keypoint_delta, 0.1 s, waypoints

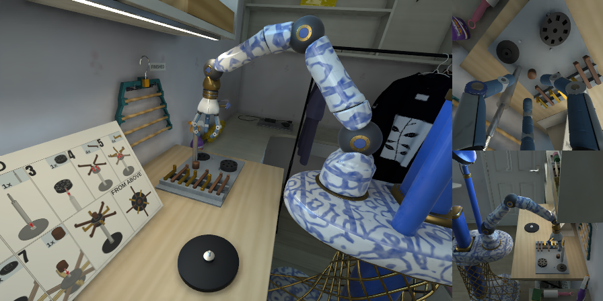R -58 301 829, -6 100 4, 4 4 -100, 50, tips 0 -33 147, 28 17 147, -28 16 147. Base. Camera 1316, 4 41 91, 100 -9 0

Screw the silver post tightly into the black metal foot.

R462502515511503500511500491t500500500i500500500m500500500 B500500500
